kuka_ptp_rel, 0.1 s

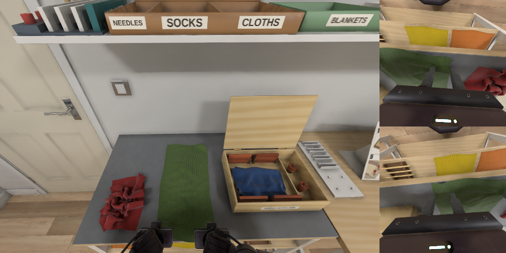R joints 18 42 -84 119 14 -76 71, 317 -72 840, 43 0 -90, 0 100 0, 38. L joints 3 46 -69 122 24 -70 54, 320 112 841, 43 0 -90, 0 100 0, 38. Torso joints 829. Base. Head 0 42. Camera 137 0 1547, 74 0 -67, 0 -100 0

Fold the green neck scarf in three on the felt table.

R: PTP_REL {A1 -0.79, A2 -0.54, A3 0.78, A4 -0.90, A5 -0.50, A6 0.37, A7 -0.12}
R: GRIP(34.8)
L: PTP_REL {A1 0.15, A2 -0.49, A3 -0.26, A4 -0.91, A5 0.05, A6 0.45, A7 0.05}
L: GRIP(35.4)
